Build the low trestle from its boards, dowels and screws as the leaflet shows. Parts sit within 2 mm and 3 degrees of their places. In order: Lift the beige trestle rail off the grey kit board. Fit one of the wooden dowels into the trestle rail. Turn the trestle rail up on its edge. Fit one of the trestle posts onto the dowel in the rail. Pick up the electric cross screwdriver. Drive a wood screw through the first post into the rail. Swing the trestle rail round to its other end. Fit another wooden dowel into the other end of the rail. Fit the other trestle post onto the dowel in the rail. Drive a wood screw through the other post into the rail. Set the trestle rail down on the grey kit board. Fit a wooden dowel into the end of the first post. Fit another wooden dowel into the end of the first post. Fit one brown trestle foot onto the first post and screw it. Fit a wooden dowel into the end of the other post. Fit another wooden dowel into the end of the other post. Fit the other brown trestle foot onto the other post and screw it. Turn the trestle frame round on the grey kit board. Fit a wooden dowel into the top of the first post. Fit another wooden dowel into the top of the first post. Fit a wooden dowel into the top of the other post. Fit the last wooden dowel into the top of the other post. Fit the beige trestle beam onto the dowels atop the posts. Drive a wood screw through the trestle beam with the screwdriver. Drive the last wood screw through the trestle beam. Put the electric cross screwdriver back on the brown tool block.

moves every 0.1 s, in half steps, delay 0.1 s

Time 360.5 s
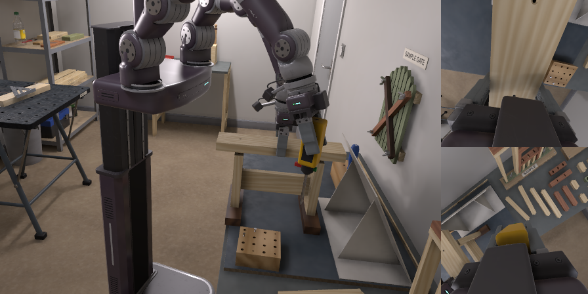C524 R558583441535592480451500413046e491492486 L553621524500600500491500400090e521514560

L499526504
L499530504
L499536504
L499540504
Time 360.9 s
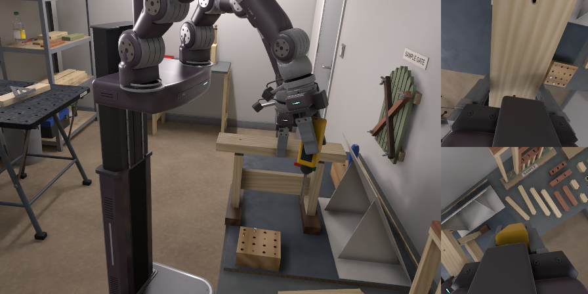C524 R558583441535592480451500413046e491492486 L553622524500600500491500400090e521515560

hold
hold
L504498498
hold
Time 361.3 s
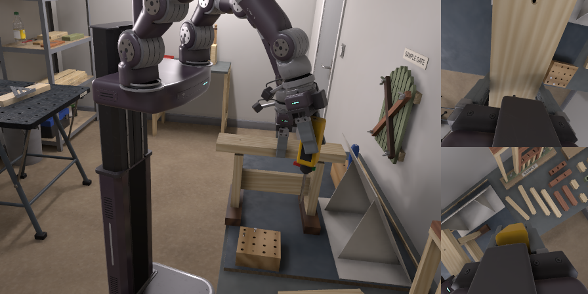C524 R557583441535592480451500413046e491492486 L553622524500600500491500400090e521516560

hold
R496494505
hold
L497502503500500500510
